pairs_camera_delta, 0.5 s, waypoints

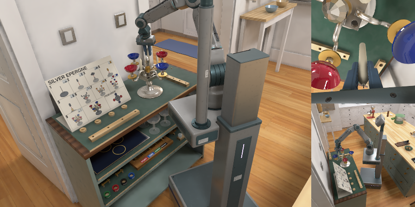R -47 -324 1564, 13 69 71, -95 -12 29, 16. Base. Camera 839, -7 -83 -55

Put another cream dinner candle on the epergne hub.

position x=-4 y=+32 z=-49 rotation rx=+0.4 ry=+10.3 rz=+6.9 grip=-16
